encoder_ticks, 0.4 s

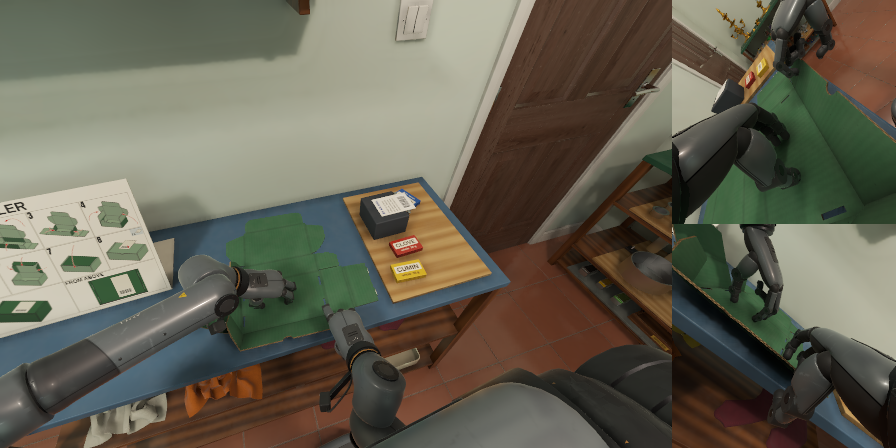R joints -41 14 -36 117 -61 -33 62, 367 -129 794, 34 -3 -94, 94 -4 34, 29, tips 17 15 108, 27 78 109, 6 44 74, -13 40 67. L joints 44 43 -71 103 67 -41 -34, 496 -8 801, 18 -2 -98, 5 100 -1, 46, tips 17 -15 124, 26 -78 124, 6 -78 125, -13 -40 67. Torso joints 693. Base. Camera 124 -30 1447, 63 -25 -73, -37 -93 0
1585,2202,1641,3377,1358,1668,2758,29,17,15,108,27,78,109,6,44,74,-13,40,67,2543,2533,1246,3217,2806,1581,1659,46,17,-15,124,26,-78,124,6,-78,125,-13,-40,67,693,0,0,2048

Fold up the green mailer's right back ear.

1616,2232,1668,3393,1446,1657,2715,29,17,15,108,27,77,109,6,44,75,-13,40,68,2538,2521,1239,3194,2810,1590,1644,47,17,-15,124,26,-79,124,6,-79,125,-13,-40,67,692,0,0,2048
